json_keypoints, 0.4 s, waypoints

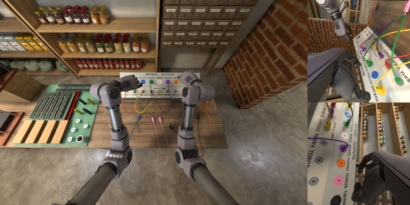R 657 -215 1013, 63 -38 -67, 61 78 13, 12, tips 15 27 108, 23 66 109, 5 44 74, -11 40 66, -27 38 59. L 614 123 1030, 74 1 -67, -9 99 -8, 47, tips 15 -4 123, 24 -88 125, 5 -44 74, -11 -40 66, -27 -37 60. Base. Head 0 63. Camera 223 0 1538, 45 0 -89, 0 -100 0
{"right": {"points": [581.1, -169.3, 1093.4, 647.4, -228.0, 1010.8, 667.2, -202.9, 1015.1], "thumb": [15.3, 27.4, 108.1], "index": [22.6, 65.7, 109.5], "middle": [5.0, 43.6, 74.2], "ring": [-11.3, 40.4, 65.7], "little": [-27.1, 37.7, 59.3]}, "left": {"points": [525.1, 121.4, 1110.3, 611.2, 155.7, 1027.2, 617.1, 89.5, 1032.8], "thumb": [15.2, -4.3, 123.5], "index": [24.3, -88.5, 124.9], "middle": [5.0, -43.6, 73.8], "ring": [-11.3, -40.4, 66.0], "little": [-27.0, -37.4, 59.8]}, "base": [0.0, 0.0, 0.000], "head": [-0.001, 1.099]}

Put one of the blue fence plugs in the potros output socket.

{"right": {"points": [581.4, -168.9, 1093.5, 647.5, -227.6, 1010.8, 667.3, -202.4, 1015.1], "thumb": [15.4, 26.7, 108.0], "index": [22.5, 65.6, 109.4], "middle": [5.0, 43.5, 74.7], "ring": [-11.5, 40.1, 65.5], "little": [-27.3, 37.6, 59.3]}, "left": {"points": [525.3, 121.3, 1110.2, 611.5, 155.9, 1027.2, 617.5, 89.4, 1032.8], "thumb": [15.3, -3.7, 123.0], "index": [24.7, -88.3, 125.0], "middle": [5.0, -43.6, 73.9], "ring": [-11.6, -40.3, 65.5], "little": [-27.2, -37.4, 59.8]}, "base": [-8.1, 7.1, 0.004], "head": [0.002, 1.100]}
